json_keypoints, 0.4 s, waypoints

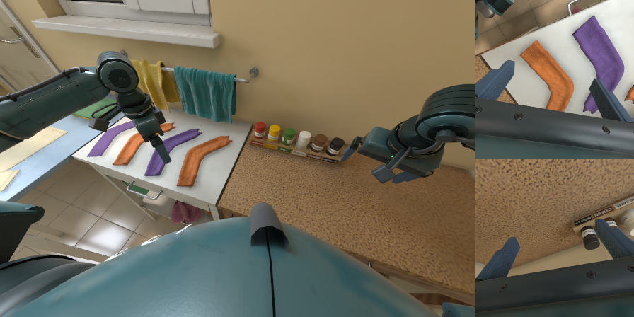R 396 -292 947, 31 -16 -94, 46 89 0, 110. L 400 287 934, 0 -1 -100, 71 70 0, 110. Base. Camera 105 11 1270, 64 9 -76, 14 -99 0
{"right": {"points": [359.4, -272.1, 1059.4, 366.0, -349.1, 947.0, 426.4, -234.0, 946.8]}, "left": {"points": [399.5, 288.1, 1054.1, 446.0, 333.0, 934.0, 353.9, 241.8, 934.2]}, "base": [0.0, 0.0, 0.000]}

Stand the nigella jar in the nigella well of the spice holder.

{"right": {"points": [347.9, -278.1, 1059.6, 355.4, -354.5, 946.8, 413.2, -238.0, 946.7]}, "left": {"points": [399.8, 288.2, 1053.9, 446.3, 333.1, 933.8, 354.2, 241.9, 934.0]}, "base": [-0.1, -0.1, 0.000]}
